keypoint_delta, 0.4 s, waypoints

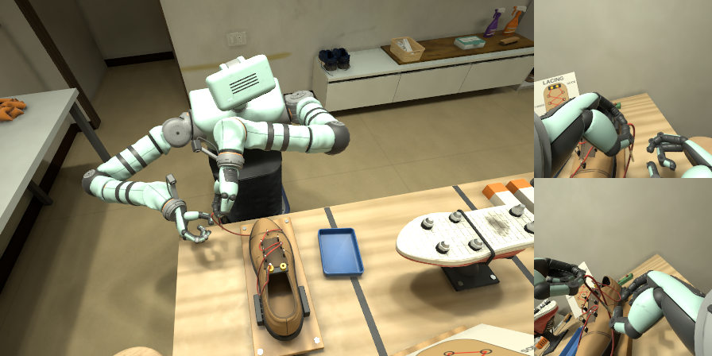R -168 593 375, 99 7 -10, -10 0 -100, 6, tips 15 26 91, 15 53 92, 5 37 62. L -148 531 371, -41 79 -45, -44 26 86, 0, tips 15 -34 91, 16 -44 92, 5 -38 54. Base. Camera 705, -4 74 67, 100 6 0

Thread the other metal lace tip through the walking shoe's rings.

R500500500500500504499500496t500500500i500500500m500500500 Lt501495497i501505497m500500500 B500500500
